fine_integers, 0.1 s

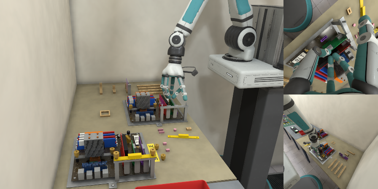R 431 104 896, 14 25 -96, 99 -4 14, 8, tips 0 -12 145, 101 -33 139, 8 9 146, -7 10 146, -103 -33 138. Base. Camera 760 1122 1332, -17 -91 -38, -98 18 1
43061,10420,89550,-21697,-21207,-4269,826,0,-1187,14513,10108,-3301,13864,780,927,14582,-731,1003,14588,-10267,-3332,13787,0,0,0

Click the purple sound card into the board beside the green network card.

44276,7904,91123,-21725,-21239,-4018,1922,0,-1745,14666,11147,-3648,13061,1077,1492,14678,-1004,1465,14687,-11079,-3570,13096,-4,-1,0
